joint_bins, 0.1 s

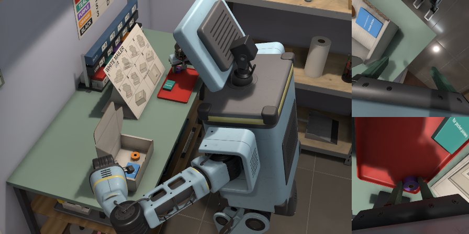R joints 85 61 -102 53 -94 49 -136, 506 -650 24, 20 -23 -95, 71 70 -2, 39. L joints 89 59 -94 109 -99 69 -99, 428 270 96, 3 -16 -99, -50 86 -15, 110. Torso joints 491. Base. Camera -147 1141 1447, 26 -69 -68, -94 -35 1

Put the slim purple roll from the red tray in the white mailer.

142 134 121 142 125 137 133 77 127 127 128 127 128 127 127 255 129 128 128 128
